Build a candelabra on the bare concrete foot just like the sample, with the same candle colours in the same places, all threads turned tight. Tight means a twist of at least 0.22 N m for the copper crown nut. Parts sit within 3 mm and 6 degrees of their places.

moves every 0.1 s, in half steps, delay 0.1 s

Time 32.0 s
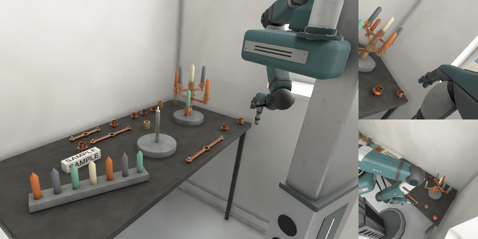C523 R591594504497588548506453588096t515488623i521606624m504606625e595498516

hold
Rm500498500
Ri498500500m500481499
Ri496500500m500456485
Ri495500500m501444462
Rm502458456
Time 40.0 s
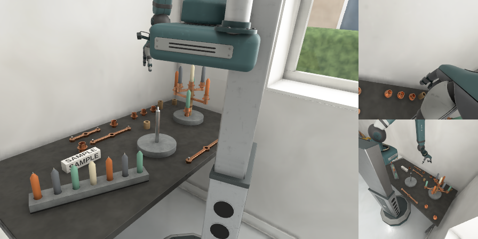C523 R465560544494600498466500594072t515488623i516605624m506544574e490423498

hold
hold
R501500499500500500500
hold
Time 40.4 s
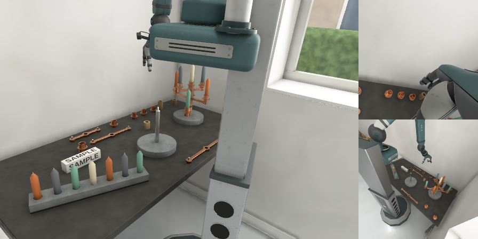C523 R465561544495600498466500594072t515488623i516605624m506544574e490423498

hold
B500500500
R500504500
R500512500e500512500
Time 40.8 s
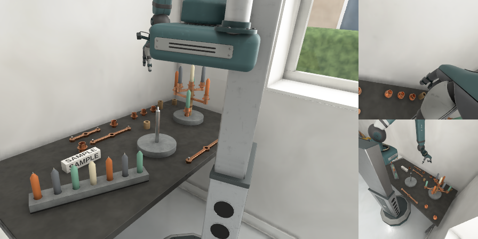C523 R465561544495600498466500594072t515488623i516605624m506544574e490424498

R500524500e501524499
R500536500e501536499
R500546500e499544501
R500554500e497552505
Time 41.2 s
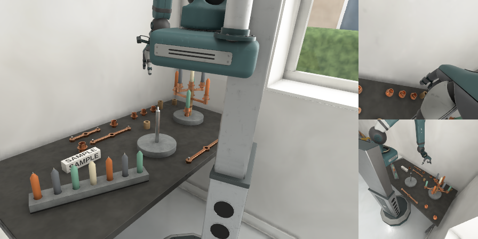C523 R465566544495600498466500594072t515488623i516605624m506544574e490428498

R500552500e497550505
R500542500e500542500
R500538500e501540499
R500542500e500542500
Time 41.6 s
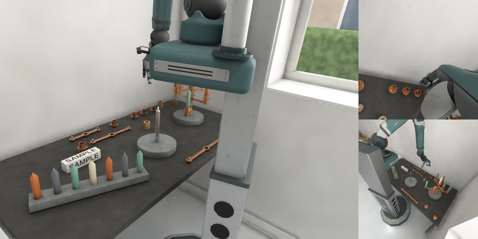C523 R465576544495600498466500594072t515488623i516605624m506544574e490439499

R500544500e499544501
R500542500e500542500
R500540500e500542500
R500538500e501540499
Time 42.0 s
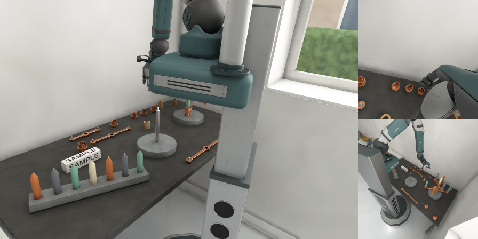C523 R465584544495600498466500594072t515488623i516605624m506544574e490448499

R500540500e501540499
R500544500e500544500
R500542500e500542500
R500540500e500542500
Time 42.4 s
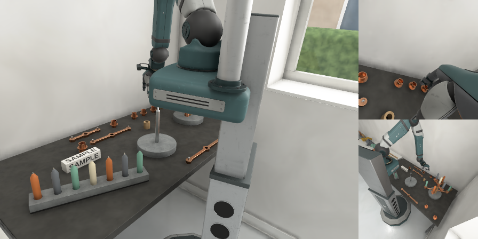C523 R465594544495600498466500594072t515488623i516605624m506544574e490456499

R500538500e501540499
R500542500e500542500
R500540500e501540499
R500532500e503534495
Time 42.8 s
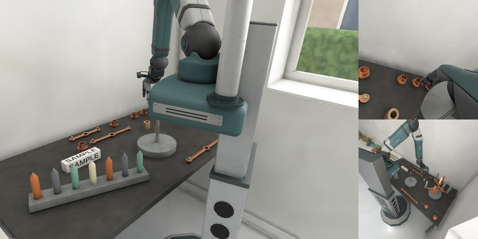C523 R465601544495600498466500594072t515488623i516605624m506544574e490465499

R500520500e503522492
hold
hold
hold
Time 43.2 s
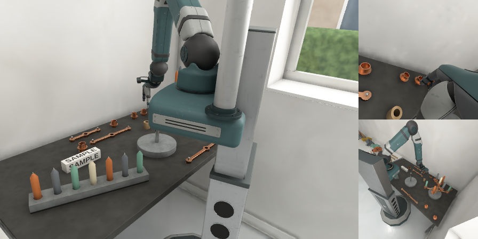C523 R465607544495600498466500594072t515488623i516605624m506544574e490470497

hold
hold
R505508533501502499500
R509516567500504497500
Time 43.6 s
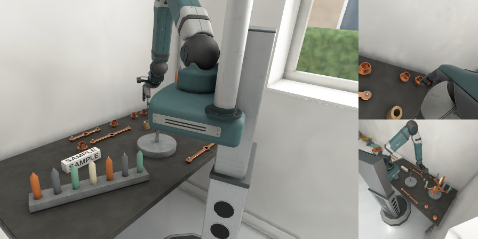C523 R465607545495600498466500594072t515488623i516605624m506544574e490470498

R514520593502504496500
R516522601502504496500t500505501i499495501
R519522604502504496500t500512501i499489501
R520522606502504496500t500513501i500487501
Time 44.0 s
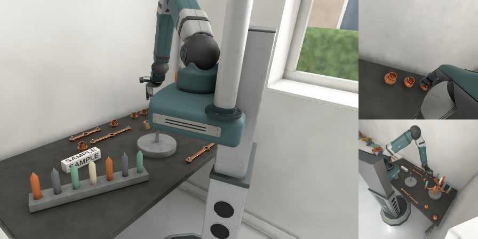C523 R467612564498600499469500595068t515490624i515602625m506544574e492477504

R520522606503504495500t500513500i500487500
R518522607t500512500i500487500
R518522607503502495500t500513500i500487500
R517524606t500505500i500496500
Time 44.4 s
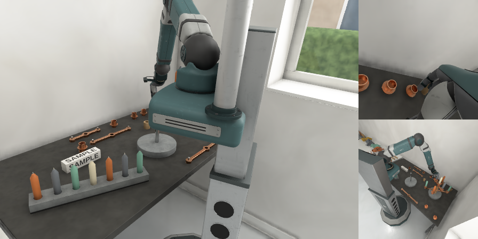C523 R471616586501600500471501596043t515507624i515585625m506544574e495488512

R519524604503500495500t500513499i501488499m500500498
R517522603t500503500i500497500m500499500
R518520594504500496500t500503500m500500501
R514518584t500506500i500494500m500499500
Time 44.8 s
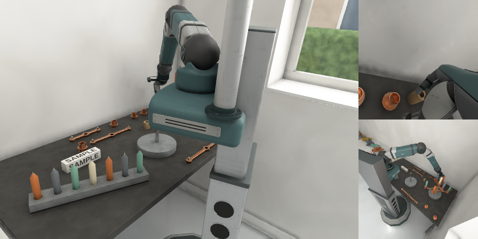C523 R475621608505600500472501596028t515517624i516576625m506543574e498504519

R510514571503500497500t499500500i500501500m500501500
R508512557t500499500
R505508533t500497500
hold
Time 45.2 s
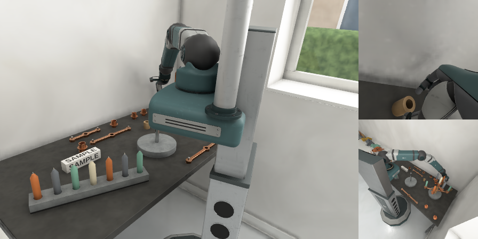C523 R477624622506600501472501596028t515517624i515577625m506544574e500521523

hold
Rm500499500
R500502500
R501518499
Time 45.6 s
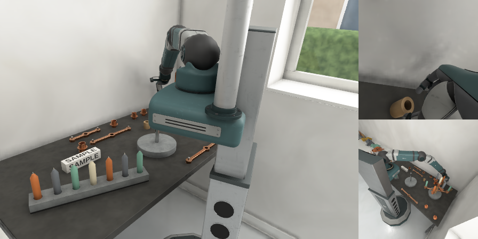C523 R477624622506600502472500596029t515516624i515577625m506544574e500523523

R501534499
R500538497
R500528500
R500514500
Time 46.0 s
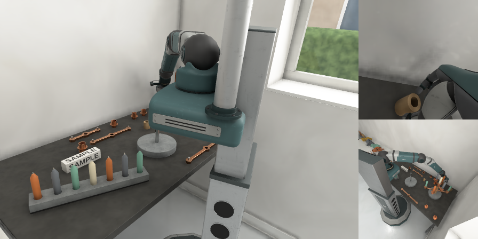C523 R477631622506600502472500596029t515516624i515577625m506543574e500528523

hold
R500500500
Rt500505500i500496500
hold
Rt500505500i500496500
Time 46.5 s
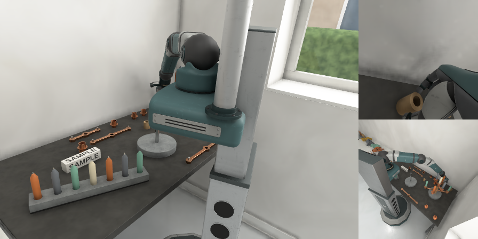C523 R477632622506600502472500596026t515518624i515576625m506543574e500530523

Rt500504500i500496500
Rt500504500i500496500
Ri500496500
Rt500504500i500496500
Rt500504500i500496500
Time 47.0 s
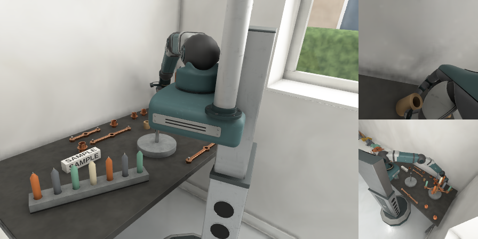C523 R477632622506600502472500596018t515524624i515570625m506543574e500530523

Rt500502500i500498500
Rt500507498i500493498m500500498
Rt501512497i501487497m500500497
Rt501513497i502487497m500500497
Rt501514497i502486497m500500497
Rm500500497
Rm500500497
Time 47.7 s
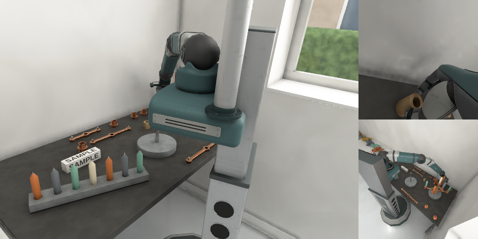C523 R477632622506600502472500596015t515525624i516568625m506543571e500530523

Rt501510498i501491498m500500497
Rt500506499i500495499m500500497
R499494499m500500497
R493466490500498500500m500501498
